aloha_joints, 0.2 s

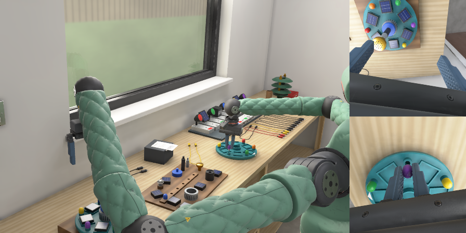R joints 88 41 -90 101 88 -89 121, 791 -146 64, 0 0 -100, 87 50 0, 16. L joints -18 88 45 104 95 -117 14, 546 715 309, 0 0 -100, 0 100 0, 110. Torso joints 550. Base. Camera -465 1154 804, 76 -57 -31, -59 -81 4
[-0.307, 1.530, 0.782, 1.820, 1.650, -2.035, 0.247, 1.00, 1.542, 0.708, -1.573, 1.767, 1.535, -1.547, 2.106, 0.15, 0.550, 0.000, 0.000, 0.000]

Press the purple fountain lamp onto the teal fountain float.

[-0.313, 1.517, 0.776, 1.830, 1.637, -2.026, 0.246, 1.00, 1.522, 0.709, -1.577, 1.765, 1.518, -1.534, 2.104, 0.00, 0.562, 0.000, 0.000, 0.000]
